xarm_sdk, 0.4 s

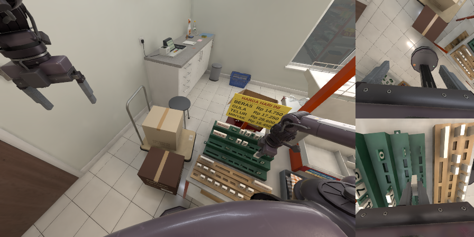R 314 -541 193, 0 1 -100, -76 65 1, 11. L 474 227 596, 0 0 -100, 0 -100 0, 110. Base. Head -14 48. Camera 131 -21 828, 65 -16 -74, -24 -97 0
right.set_servo_cartesian([313.8, -540.6, 193.4, 179.7, 0.2, -130.8])
right.set_gripper_position(83)
left.set_servo_cartesian([474.4, 227.0, 596.1, -180.0, 0.1, 0.0])
left.set_gripper_position(850)
base.move(0.0, 0.0, 0.0)
head.move(-13.7, 47.9)

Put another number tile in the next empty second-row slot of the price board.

right.set_servo_cartesian([381.0, -585.6, 192.0, 179.8, 0.1, -130.8])
right.set_gripper_position(0)
left.set_servo_cartesian([474.6, 226.8, 596.0, -180.0, 0.1, 0.1])
